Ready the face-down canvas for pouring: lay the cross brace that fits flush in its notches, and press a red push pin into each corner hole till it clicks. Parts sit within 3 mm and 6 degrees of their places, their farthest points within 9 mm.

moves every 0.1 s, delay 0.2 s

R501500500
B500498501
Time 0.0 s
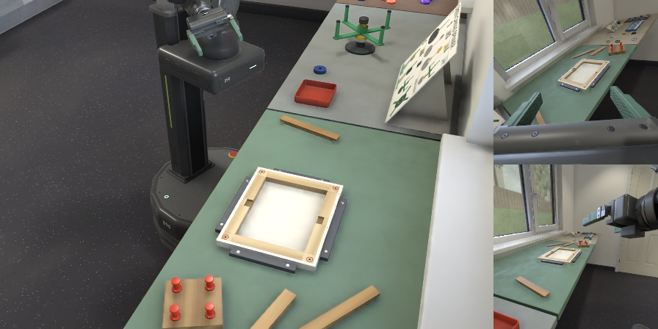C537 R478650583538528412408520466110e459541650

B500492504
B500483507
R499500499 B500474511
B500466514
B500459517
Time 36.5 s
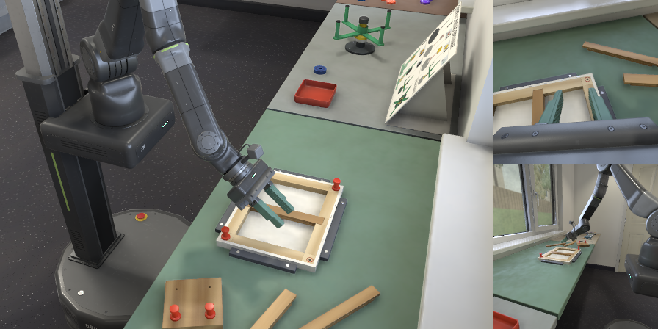C537 R516692451570560462452500412040e449570502

R464498457499507500500
R464498457500507500500
R464498457500507500500
R464498458500507500500
R464499458499507500500
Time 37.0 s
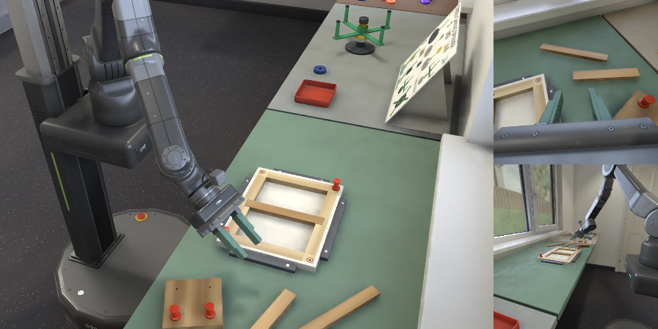C537 R497692428565560453441500419040e438572494

R466500461499506500500
R470501466500505500500
R479502475500504501500
R486503484
R493501493
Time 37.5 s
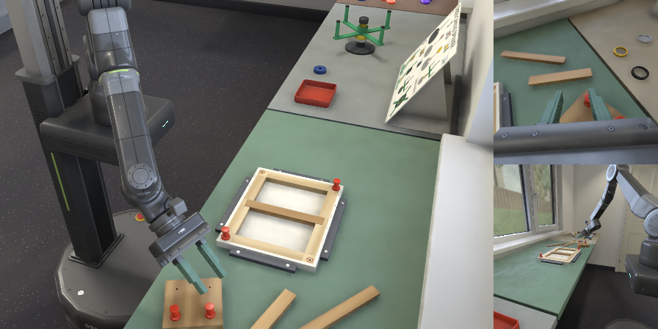C537 R480692407560560447433501425040e430576487

hold
hold
hold
hold
hold
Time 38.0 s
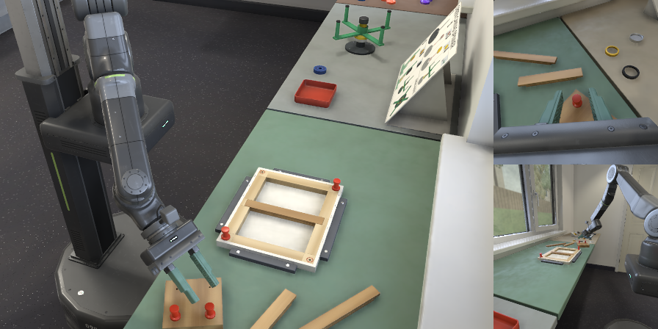C537 R477693404559560446432500426040e429577485

R500499502
hold
hold
hold
R502503499
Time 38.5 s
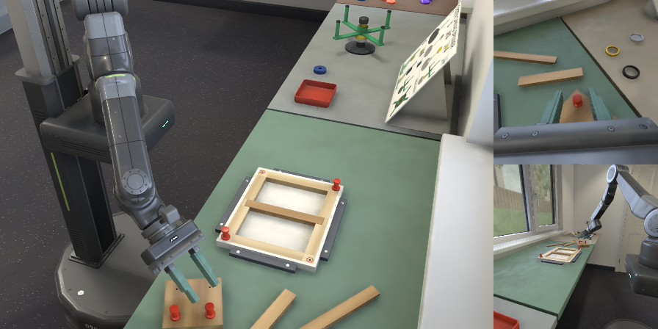C537 R477693404559560446432500426040e429577485

R504508497
R505513496
R504514496
R502515498
R500514500
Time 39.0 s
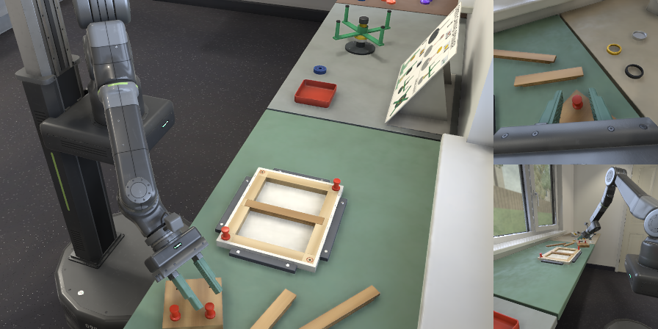C537 R479697402559561446432500426040e430580483

R499511501
R499507501
hold
R500500501
hold
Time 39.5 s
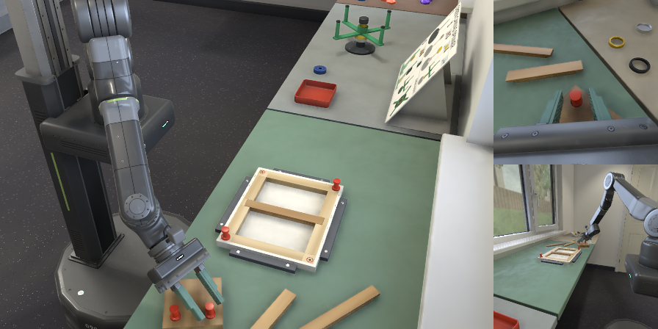C537 R479704402559560446432500426040e430585479

hold
R499499501500500499460
hold
hold
R500499502
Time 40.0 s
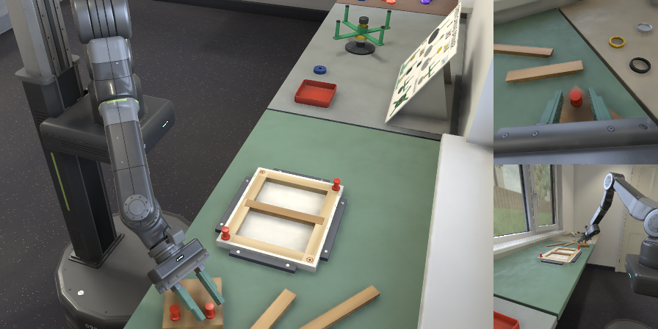C537 R479704402559560446432500426040e430586478

hold
hold
hold
hold
R500494501
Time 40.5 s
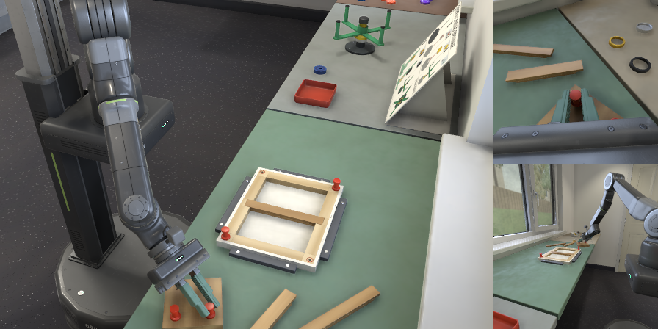C537 R479704402559560446432500426016e430586478

R500489501
R502482503500499500500
R506477506500498500500
R518476514500495500500
R531480522499492500500
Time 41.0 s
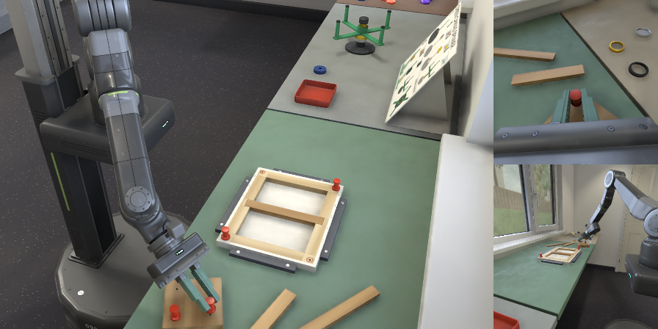C537 R480698402560560447433501426016e430583480

R541490529499490501500
R545498531500489500500
R546503532500489500500
R545505532500489500500
R541507530500489500500
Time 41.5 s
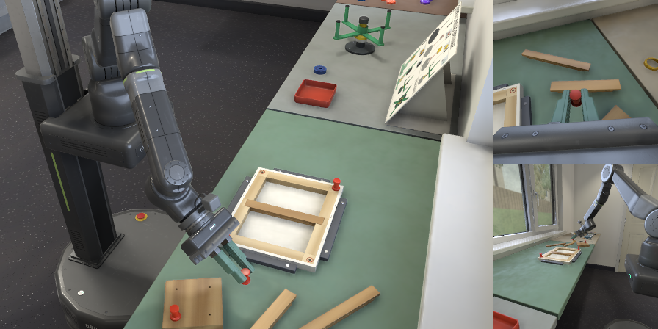C537 R499693415567560456446500416016e438577488

R535508526500489499500
R525507519500491499500
R516506512500494500500
R507503506
hold
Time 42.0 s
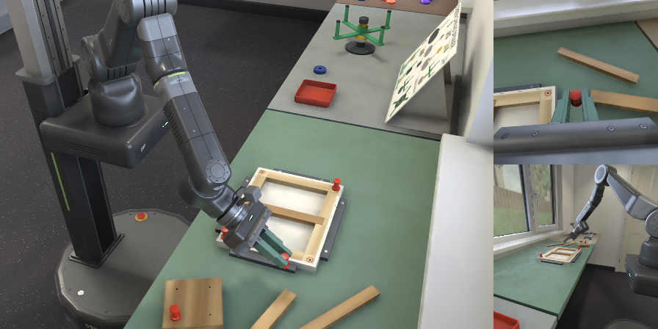C537 R517697428574560469462500408016e448581490

hold
hold
hold
hold
R508500507
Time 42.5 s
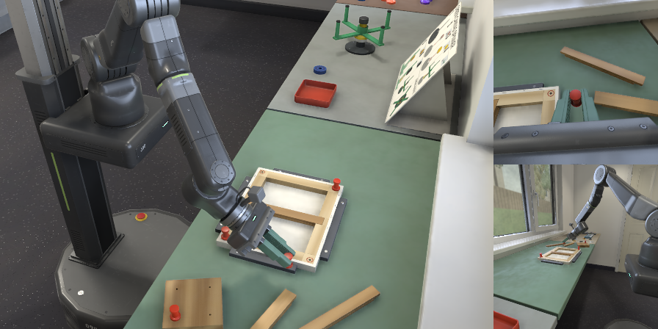C537 R518698429574560470463500407016e450582490

R517501514
R524503520
R525504521
R520506517
R514506512
